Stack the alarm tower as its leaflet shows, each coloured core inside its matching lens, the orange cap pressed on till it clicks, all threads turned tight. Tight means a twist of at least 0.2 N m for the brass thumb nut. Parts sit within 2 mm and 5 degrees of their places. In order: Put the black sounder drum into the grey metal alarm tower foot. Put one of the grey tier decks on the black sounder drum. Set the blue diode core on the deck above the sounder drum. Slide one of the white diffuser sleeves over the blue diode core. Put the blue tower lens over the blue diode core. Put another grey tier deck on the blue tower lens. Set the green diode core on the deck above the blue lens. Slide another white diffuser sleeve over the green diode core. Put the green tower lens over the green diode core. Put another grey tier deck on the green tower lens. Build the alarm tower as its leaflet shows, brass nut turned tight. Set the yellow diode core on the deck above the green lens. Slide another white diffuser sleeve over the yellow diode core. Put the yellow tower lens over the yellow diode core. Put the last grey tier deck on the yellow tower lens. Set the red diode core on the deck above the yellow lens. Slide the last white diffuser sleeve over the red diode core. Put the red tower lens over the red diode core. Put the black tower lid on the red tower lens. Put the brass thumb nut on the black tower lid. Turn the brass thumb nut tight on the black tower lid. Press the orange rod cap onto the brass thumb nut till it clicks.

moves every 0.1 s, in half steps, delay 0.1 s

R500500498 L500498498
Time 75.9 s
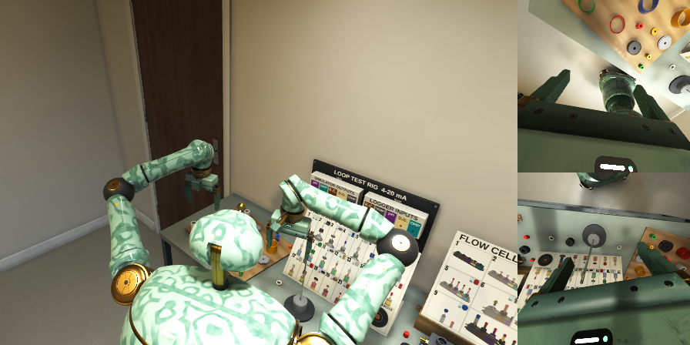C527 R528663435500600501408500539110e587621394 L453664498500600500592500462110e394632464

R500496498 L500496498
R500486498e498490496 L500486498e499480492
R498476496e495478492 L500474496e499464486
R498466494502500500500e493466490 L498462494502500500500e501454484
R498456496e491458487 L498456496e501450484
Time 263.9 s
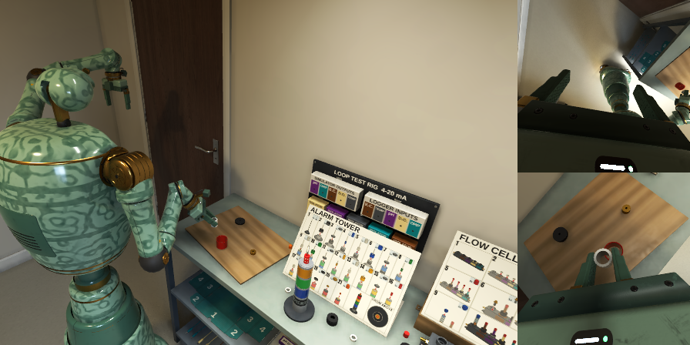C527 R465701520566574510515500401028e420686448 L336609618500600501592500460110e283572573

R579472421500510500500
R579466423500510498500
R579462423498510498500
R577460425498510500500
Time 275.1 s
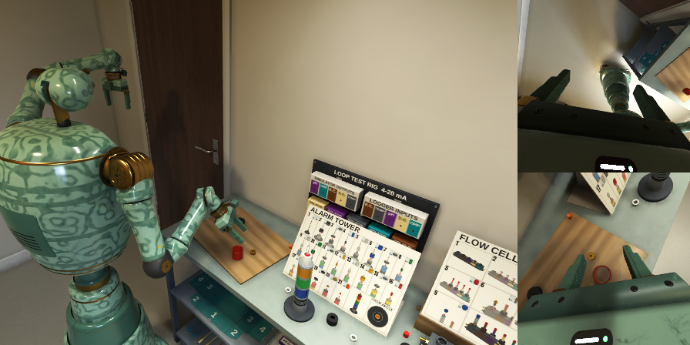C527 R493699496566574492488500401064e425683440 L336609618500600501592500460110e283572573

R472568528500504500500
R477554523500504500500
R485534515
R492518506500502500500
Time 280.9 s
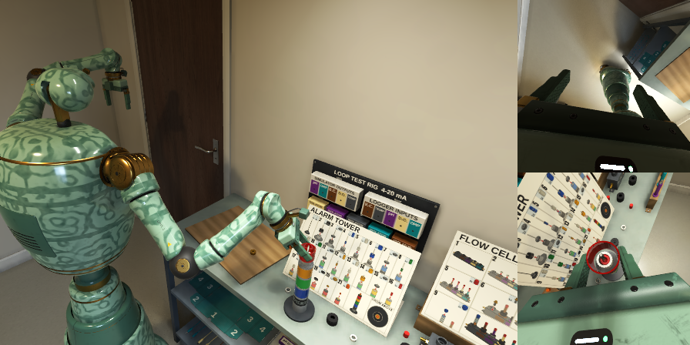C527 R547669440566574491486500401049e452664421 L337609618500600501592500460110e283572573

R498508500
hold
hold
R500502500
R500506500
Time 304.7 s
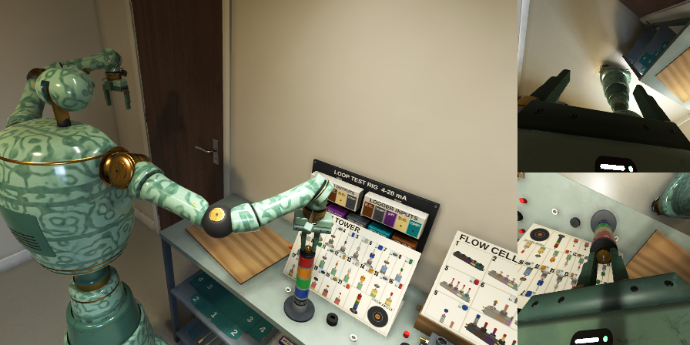C527 R546664441500600500402500521023e478626422 L337609618500600501592500460110e283572573

R500500498498606500500
R498500498498604498500
R500500498498604498500
R500500498500606500500
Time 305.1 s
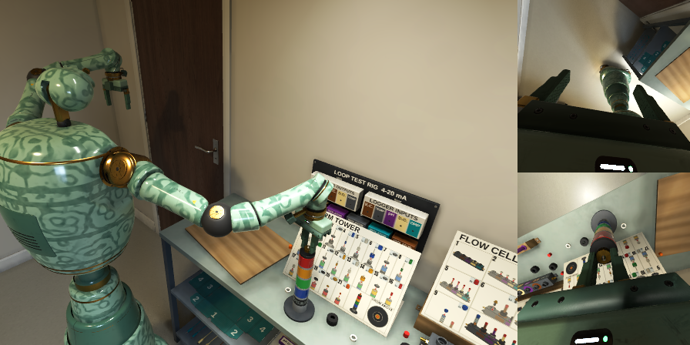C527 R545664441500600500444500583023e477624420 L337609618500600501592500460110e283572573

R498500498500608500500
R500500498500606500500
R500500498500606500500
R498500498498606500500
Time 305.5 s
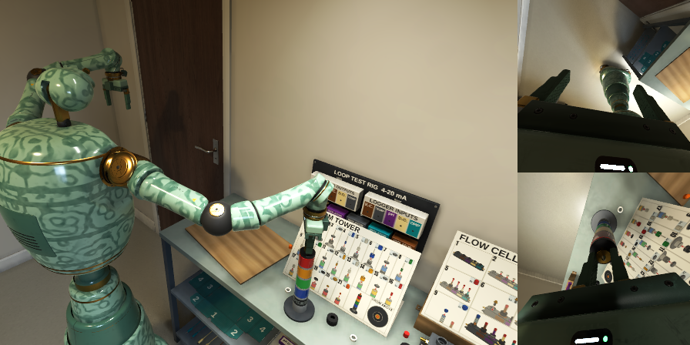C527 R546664441500600500517500598023e477622420 L337609618500600501592500460110e283572573

R498500498498606500500
R500500498500606500500
R500500498498606498500
R500500498498604498500
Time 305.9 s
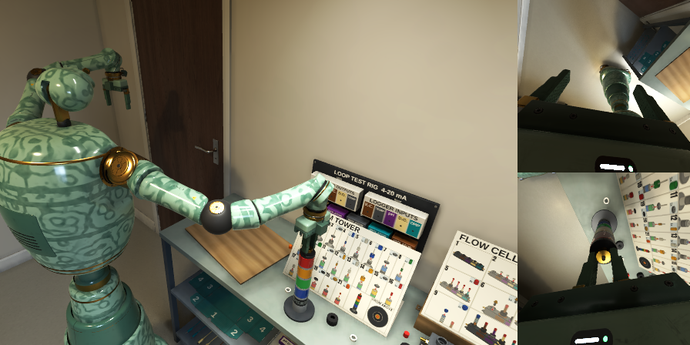C527 R545664441500600500581500558023e477620419 L336609618500600501592500460110e283572573

R500500498500604500500
R500500498500584500512
R500500498500542500500
hold
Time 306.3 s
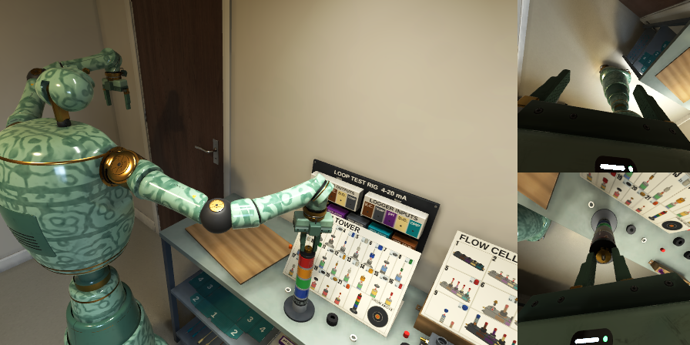C527 R545664441500600500600500498035e477619419 L336609618500600501592500460110e283572573

hold
R498498500500474500500
R498498500500432500500
R498498500500398500500e498502498
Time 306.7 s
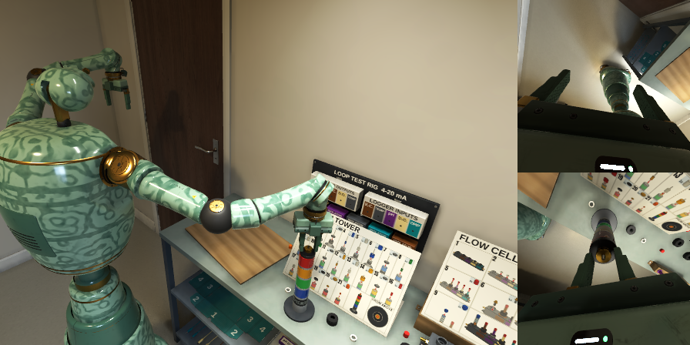C527 R545664441500600500600500509035e477619418 L337609618500600501592500460110e283572573

R500500500500386500500
R500500498500386500500
R500500498500388502500
R500498500500386502500
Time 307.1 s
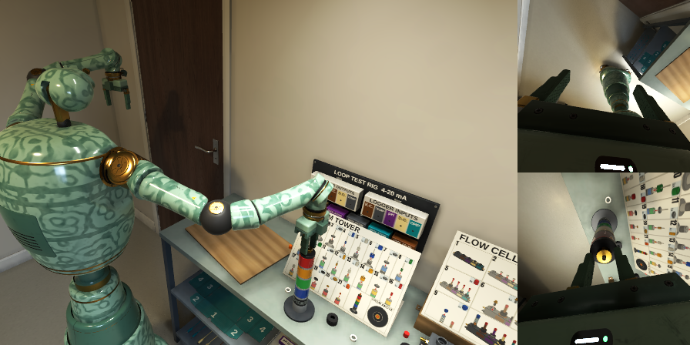C527 R545664441500600500562500578035e477620419 L337609618500600501592500460110e283572573

R500498500502386500500
R498500500502386500500
R498500500500386500500
R500500500500384500500
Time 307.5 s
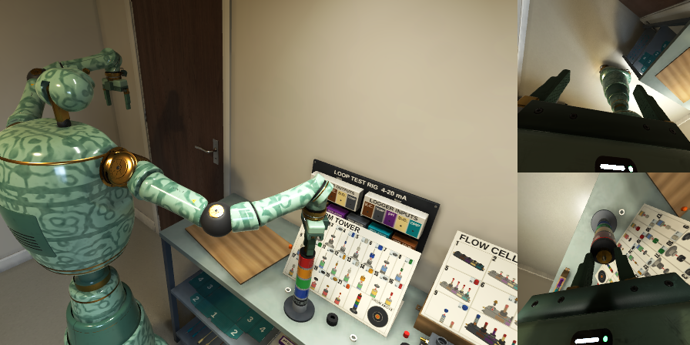C527 R545664441500600500484500599035e477623419 L337609618500600501592500460110e283572573

R500500500500386502500
R500500500500386502500
R500498500500386500500
R498500498500386500500
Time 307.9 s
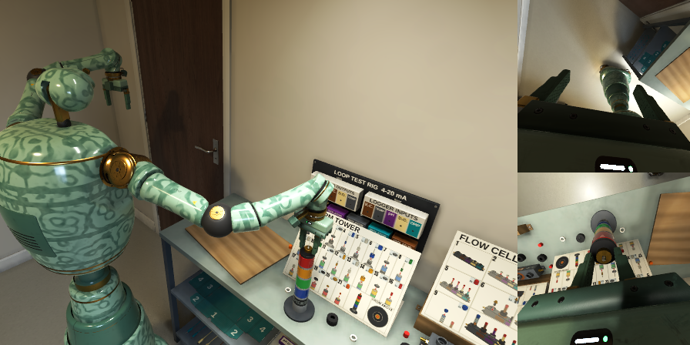C527 R546664441500600500416500555035e478624421 L337609618500600501592500460110e283572573

R498500500500386500500
R500500500500386500500
R500498500502388500500
R500500500500386500500
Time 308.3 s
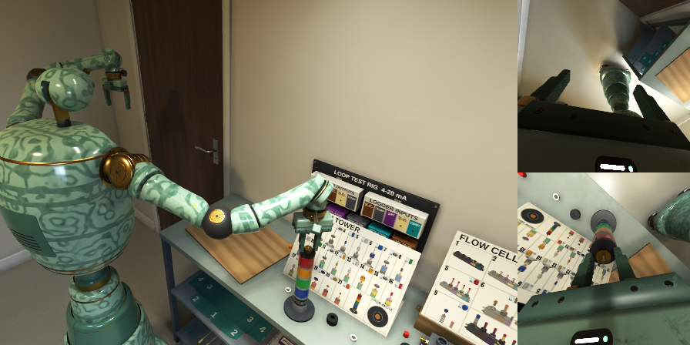C527 R545664441500600500403500476035e477627422 L337609618500600501592500460110e283572573

R500500500500386500500
R498500500500386500500
R498498500500386500500
R500498500500386500500
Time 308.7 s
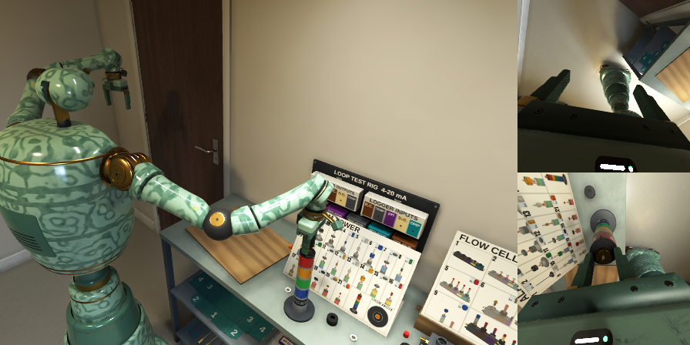C527 R545664441500600500453500412035e478629424 L337609618500600501592500460110e283572573

R500500500500386502500
R500500498500386502500e500502504
R500500498502386500500e502498498
R500498500502386500500
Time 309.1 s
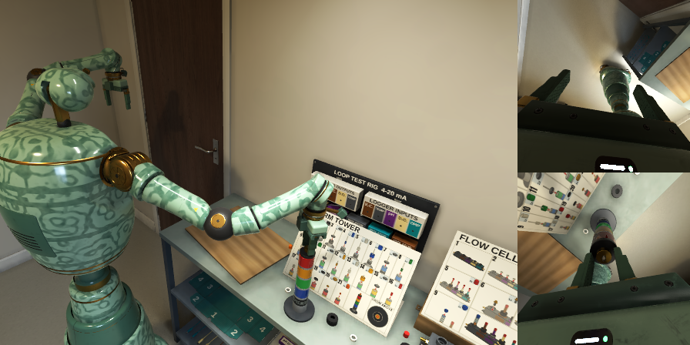C527 R545664441500600500533500406035e478631426 L337609618500600501592500460110e283572573

R498498500502386500500
R498500500500410500500
R500500500500456500500
R500500500500488500500
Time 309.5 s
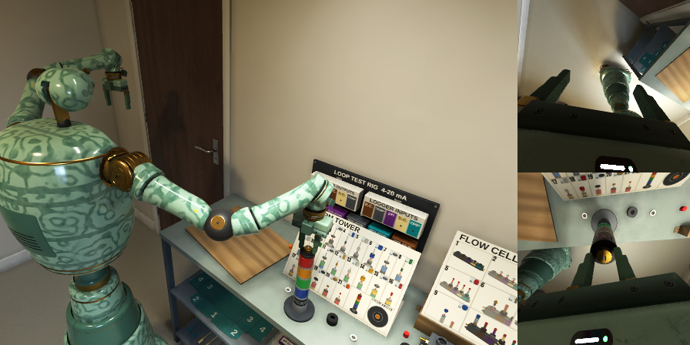C527 R545664441500600500586500449035e478632427 L337609618500600501592500460110e283572573

hold
hold
R500498498
R500498498500500500484
R500498498
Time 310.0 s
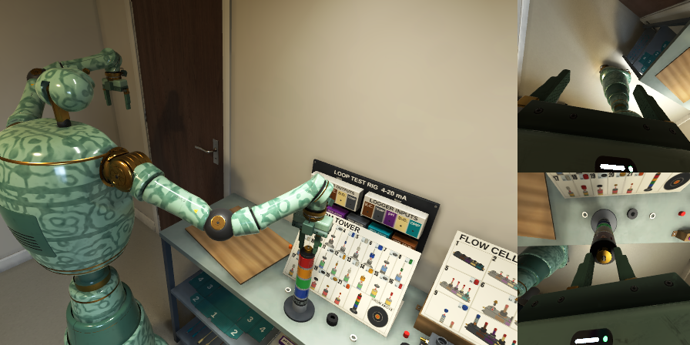C527 R545664441500600500587500451035e478632427 L337609618500600501592500460110e283572573

hold
hold
R500498498500508500500
R500498498500546500493
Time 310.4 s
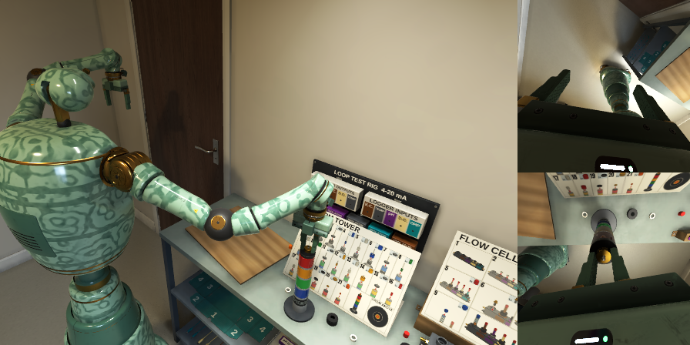C527 R546664441500600500587500450024e478632427 L337609618500600501592500460110e283572573

R500498498500588500504
R500498498498610500500
R500498498498614500500
R500498498500614500500
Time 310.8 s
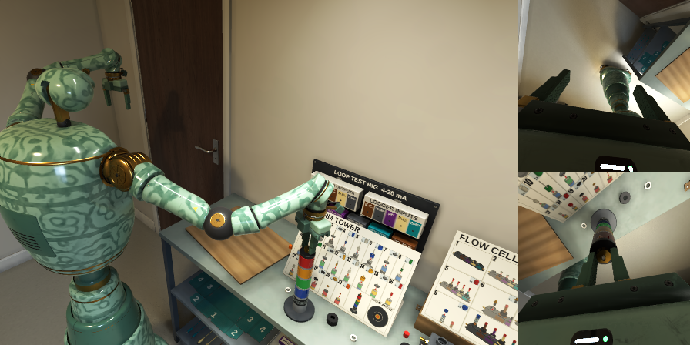C527 R546664441500600500541500409024e478630425 L336609618500600501592500460110e283572573

R500498498500614498500
R500498498498614498500
R500500498498614500500
R500500498498614500500
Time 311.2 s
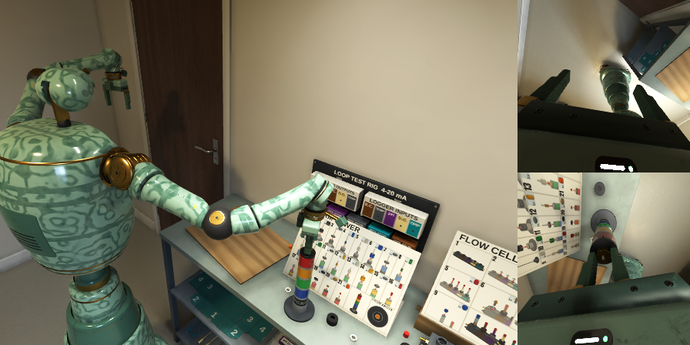C527 R546664441500600500461501408024e478628423 L337609618500600501592500460110e283572573

R500498498498614500500
R498498498500614500500
R498498498500614500504
R500498498498614500500
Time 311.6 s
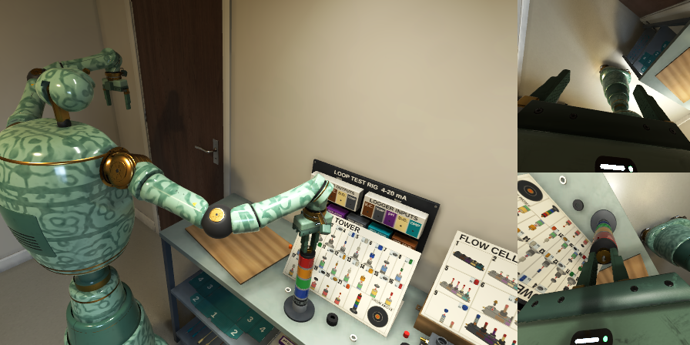C527 R546664441500600500406500467023e477626421 L337609618500600501592500460110e283572573

R500498498498614500500
R500498496498614498500
R500498496500614498500
R500498498500614498500
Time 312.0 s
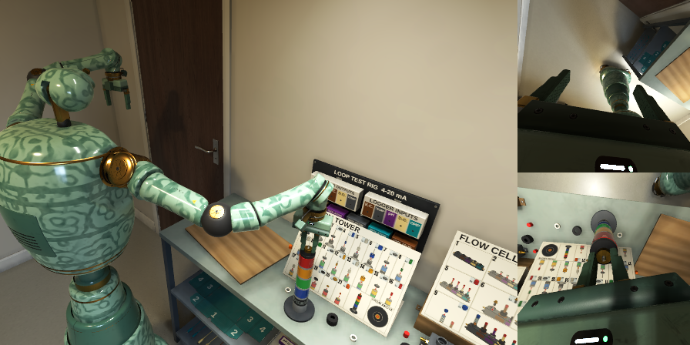C527 R546664441500600500412500547023e477623420 L337609618500600501592500460110e283572573

R500498498500614500500
R500498498498614500500
R500498498498614500500
R500498496498614498500
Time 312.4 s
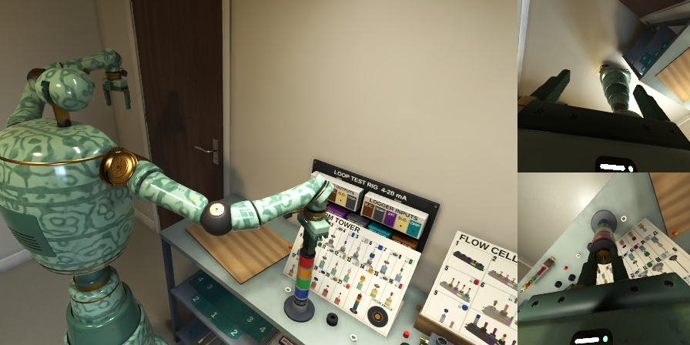C527 R546664441500600500475500597023e477622419 L337609618500600501592500460110e283572573

R500498496498614498500
R500500498498614500500
R500500498500614500500
R498498496500614498500
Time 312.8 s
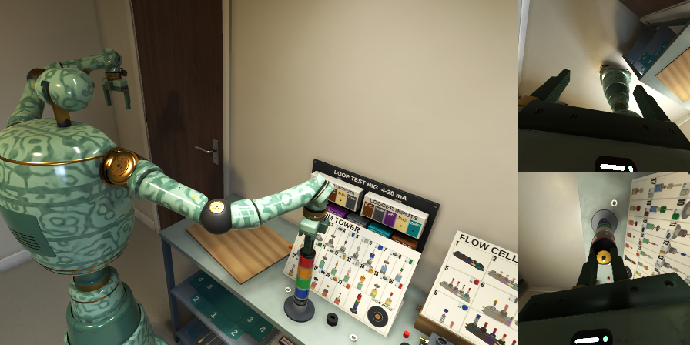C527 R546664441500600500555500584023e477620419 L336609618500600501592500460110e283572573

R500498496498614498500
R500500498498614500500
R500500498500608500512
R498498496500568500500
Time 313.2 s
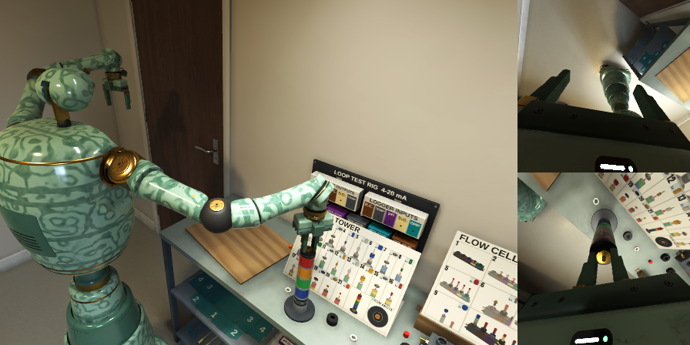C527 R546664441500600500599500517023e477619418 L337609618500600501592500460110e283572573

R498498498500526500500
hold
R500500500500492500500
R500500500500454500500
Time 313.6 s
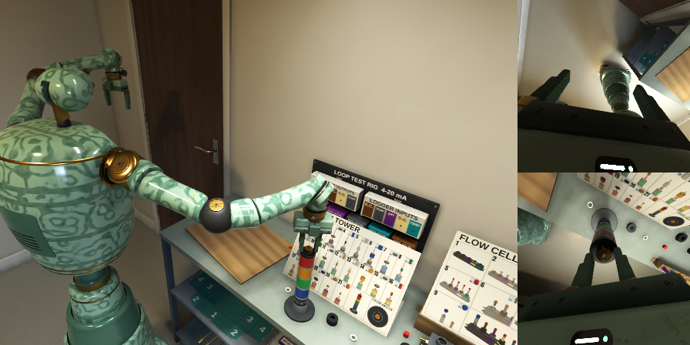C527 R545664440500600500600500497035e477619418 L337609618500600501592500460110e283572573

R500500500500412500500e502500502
R500500500500390500500
R500498498500386500500
R498498498500386500500
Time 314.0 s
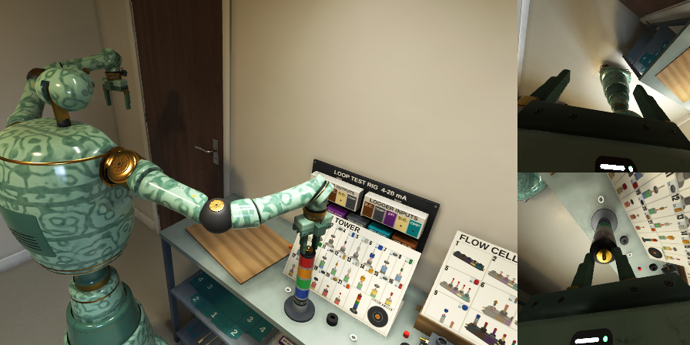C527 R546664441500600500583500556035e477619418 L337609618500600501592500460110e283571573

R498500500500386502500
R500500500500386502500
R500500500502386502500
R500500500502386500500
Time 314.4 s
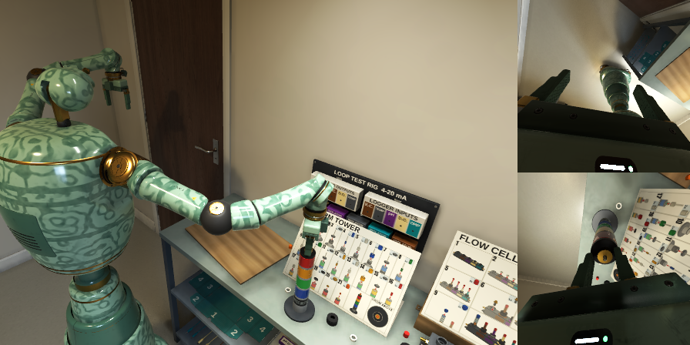C527 R546664441500600500515500599035e477621419 L337609618500600501592500460110e283572573

R498500500500386500500e500504500
R498498500500386500500
R500498500500386500500
R500500500500386500500
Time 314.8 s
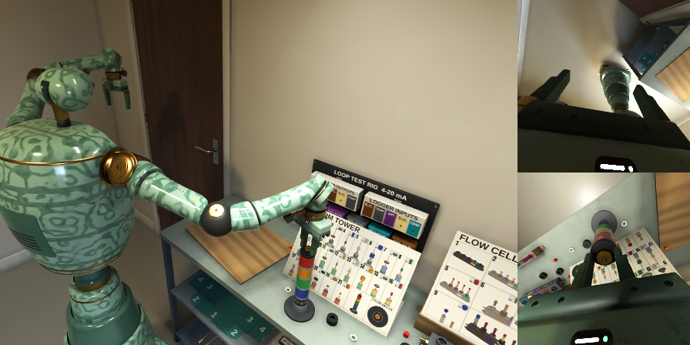C527 R545664441500600500437500578035e477622419 L336609618500600501592500460110e283572573

R500500500500386500500
R500498500500386500500
R500500498500386502500
R498500500500386502500
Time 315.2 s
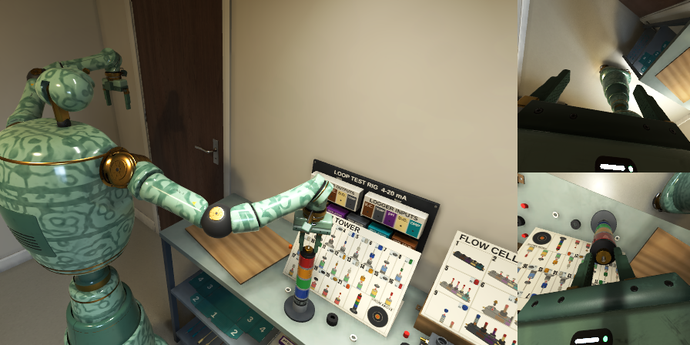C527 R546664441500600500400500506035e477624420 L337609618500600501592500460110e283572573

R498500500500386500500
R500498500502386500500
R500498500502386500500
R500500500500386500500
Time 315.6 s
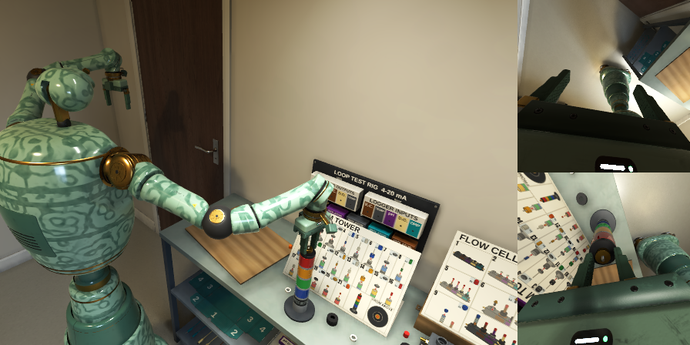C527 R546664441500600500428500431035e477627422 L337609618500600501592500460110e283572573

R500500500500386500500
R500500500500386500500
R498500500500386500500
R498500498500386500500
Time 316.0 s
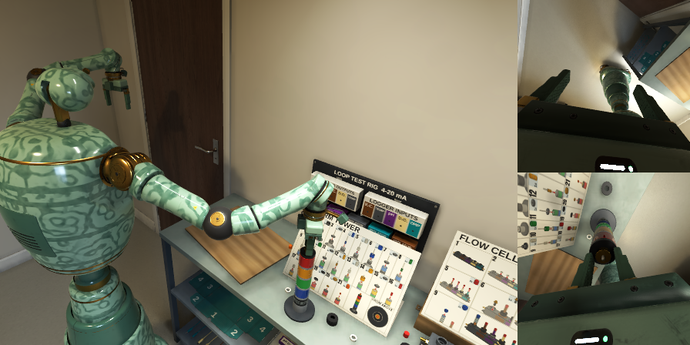C527 R546664441500600500502500400035e478629424 L337609618500600501592500460110e283572573

R500498498500386502500
R500498500502386502500
R500498500502394500500
R500500500500432500500
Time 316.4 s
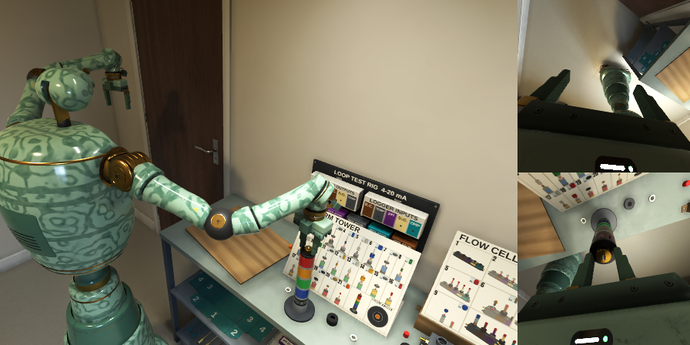C527 R545664440499600500575501434035e478631426 L337609618500600501592500460110e283572573

hold
R498500500500496500500
hold
hold
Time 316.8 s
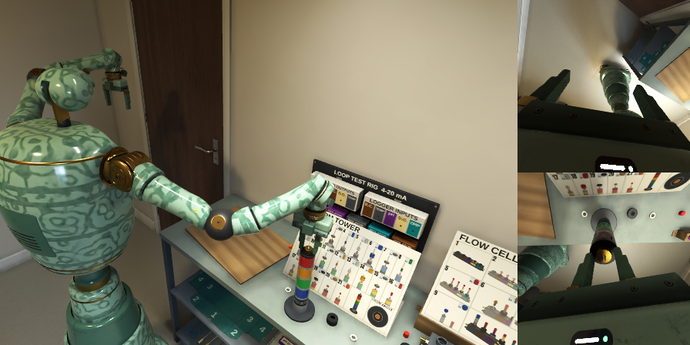C527 R545664441500600500587500451035e478632427 L337609618500600501592500460110e283572573

R502498500
R502498500500502500484
hold
R500498500500500500500
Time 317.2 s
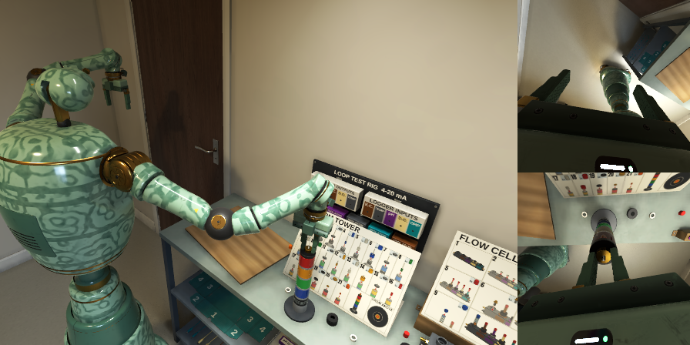C527 R546664441500600500587500450024e478632427 L337609618500600501592500460110e283572573

hold
R500498500500506500494
R500498498500546500500
R500498498500588498500
R500498498500610498500
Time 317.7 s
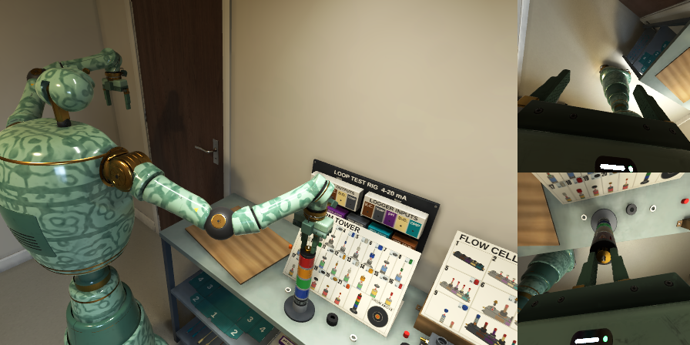C527 R546664441500600500574500432023e478631427 L337609618500600501592500460110e283572573

R500498498498612500500
R500498498498614500500
R500498498498614498500
R500498498498614498500
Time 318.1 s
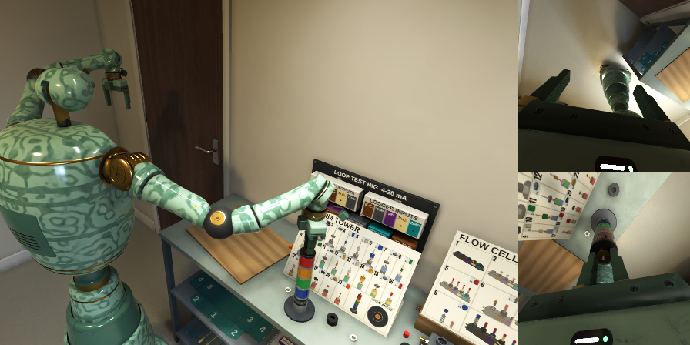C527 R546664441500600501501501400023e478629424 L336609618500600501592500460110e283572573

R500498498498614500500
R500498498498614500500
R500498498498614500500
R500498498498614500500
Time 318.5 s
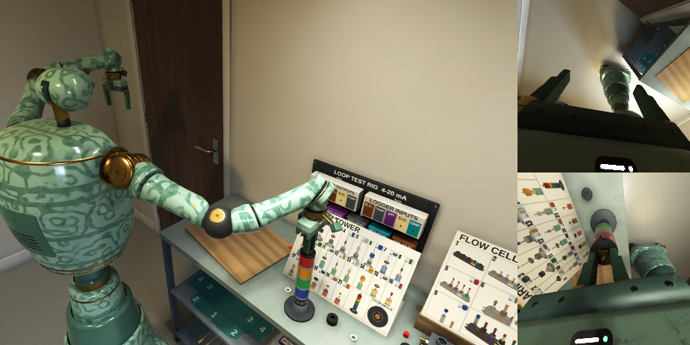C527 R546664441500600501427500431023e478627422 L336609618500600501592500460110e283572573

R500498498498616500500
R500498498498614500500
R500498498498614498500
R500498496498614498500
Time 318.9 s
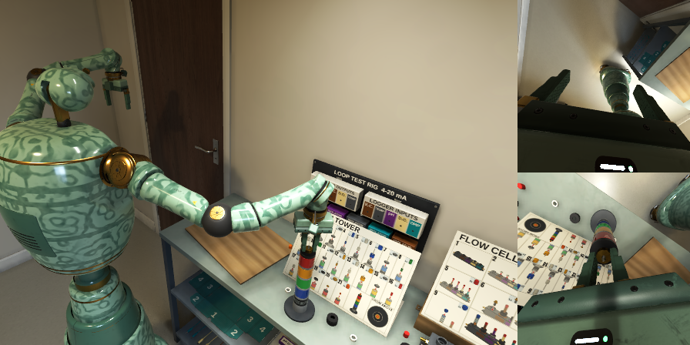C527 R546664441500600500400500508023e478624421 L337609618500600501592500460110e283572573

R500498496500614500500
R500498498500614500500
R500498498498614500500
R500498498498614498500
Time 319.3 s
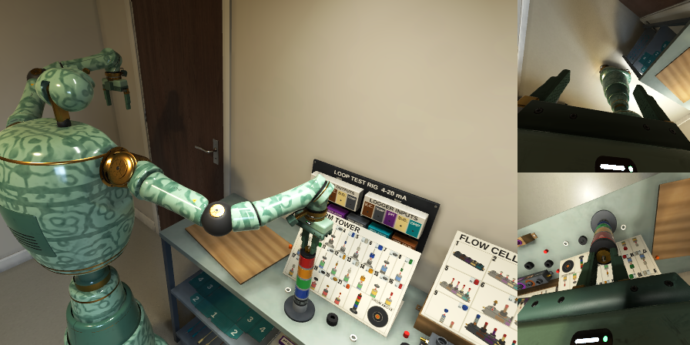C527 R546664441500600500438500579023e477623420 L337609618500600501592500460110e283572573

R500498498498614498500
R500498498500614498500
R500498496500614500500
R500498496498614500500
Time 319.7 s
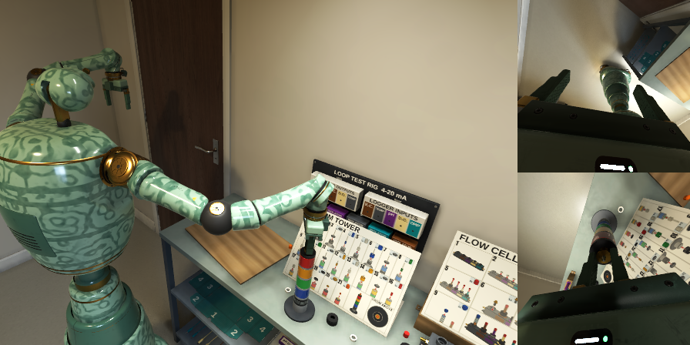C527 R546664441500600500516500599023e477621419 L337609618500600501592500460110e283572573

R500498498498614500500
R498498498498614498500
R498498496498614498500
R500498496498614500500
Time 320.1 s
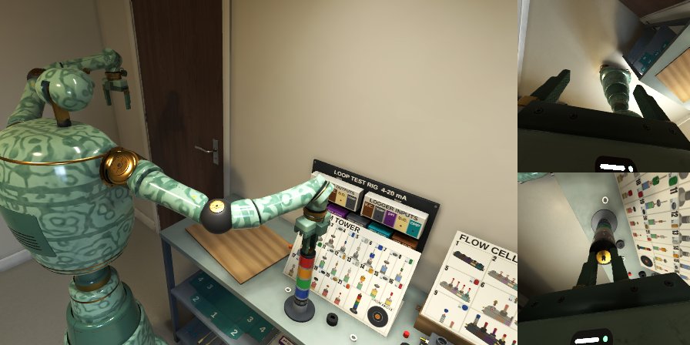C527 R546664441500600500584500555023e477620419 L337609618500600501592500460110e283572573

R500498498500608500512
R500498498498568500500
R500498498498526500500
R500500498500504500500
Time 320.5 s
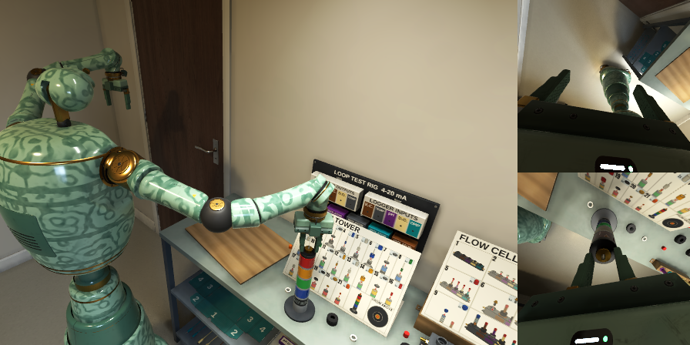C527 R546664440499600500600501497035e477618419 L337609618500600501592500460110e283572573

R498500500500492500500
R498500500500454500500e498496496
R500500500500412500500
R500498500502390500500
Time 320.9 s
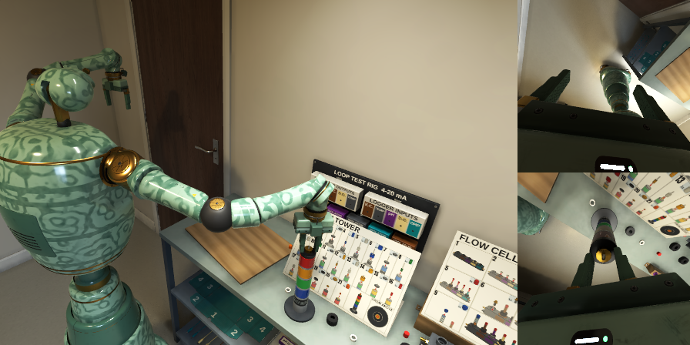C527 R546664441500600500598500518035e477618418 L337609618500600501592500460110e283572573

R500498500502386500500
R498500500500386500500
R498500498500386500500
R500500498500386502500
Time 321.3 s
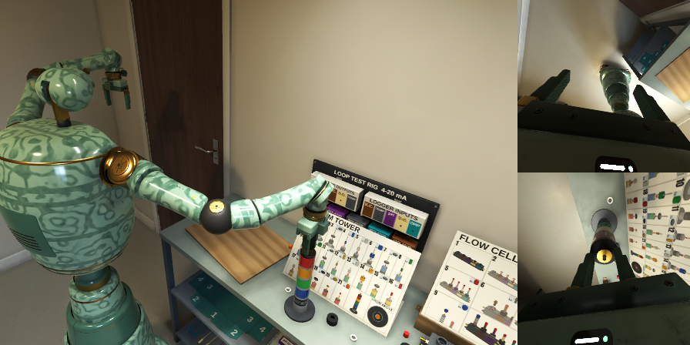C527 R546664441500600500553500584035e477620418 L337609618500600501592500460110e283572573

R500500500500386502500
R500500500500386500500
R500500500500386500500
R498498498500386500500
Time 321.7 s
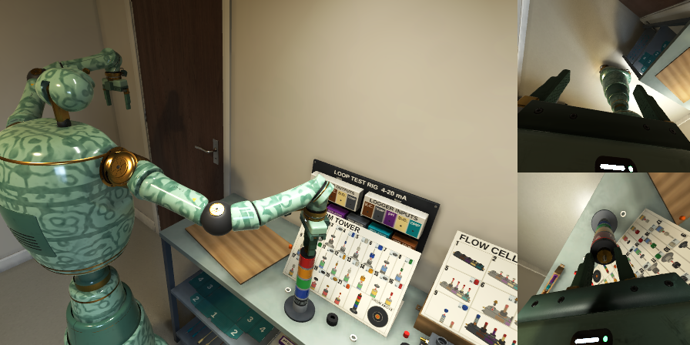C527 R546664440500600500474500597035e477622419 L337609618500600501592500460110e283572573

R498498500500386500500
R500500500500386500500
R500500500500386502500
R500500500500386502500e500502504
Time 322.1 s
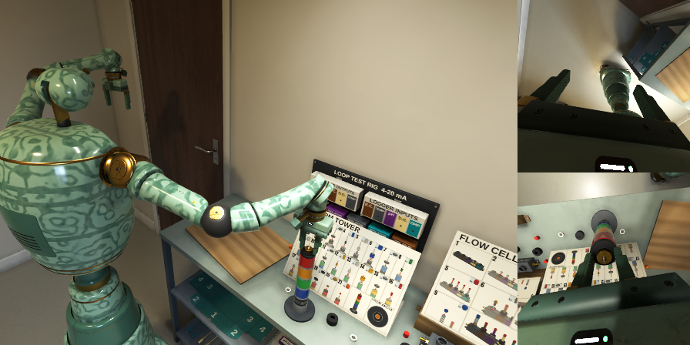C527 R546664441500600500411500546035e477624420 L337609618500600501592500460110e283572573

R500498500500386500500
R500498500500386500500
R498500500502386500500
R498500500502386500500
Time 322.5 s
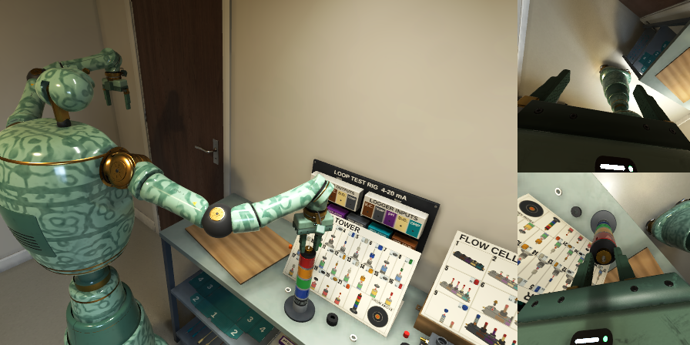C527 R546664441500600500406500466035e478625421 L336609618500600501592500460110e283572573

R500500500500386500500
R500498500500386500500
R500500500500386500500
R500500500500386500500
